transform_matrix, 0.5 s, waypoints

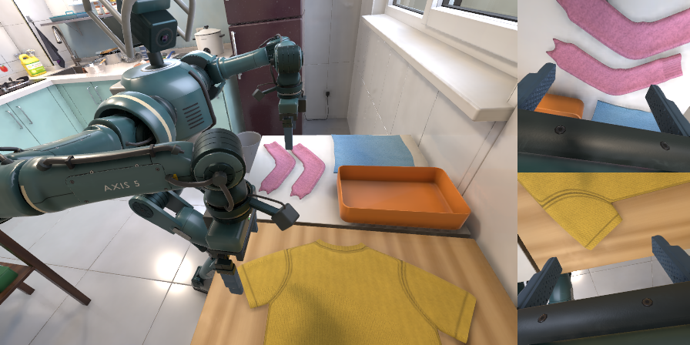R 367 -437 903, 0 0 -100, 0 -100 0, 110. L 414 -40 917, 0 0 -100, 0 100 0, 110. Base. Camera 479 -653 1269, -22 75 -62, 97 19 -12
right matrix: 1.000 0.000 0.000 0.367 0.000 -1.000 0.001 -0.437 0.000 -0.001 -1.000 0.903; gripper: 0.110
left matrix: -1.000 0.000 -0.001 0.414 0.000 1.000 0.000 -0.040 0.001 0.000 -1.000 0.917; gripper: 0.110
base: 0.000 0.000 0.000

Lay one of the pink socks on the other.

right matrix: 1.000 0.000 0.002 0.367 0.000 -1.000 0.000 -0.437 0.002 0.000 -1.000 0.903
left matrix: -0.997 -0.082 0.000 0.416 -0.082 0.997 0.000 -0.020 0.000 0.000 -1.000 0.904; gripper: 0.072
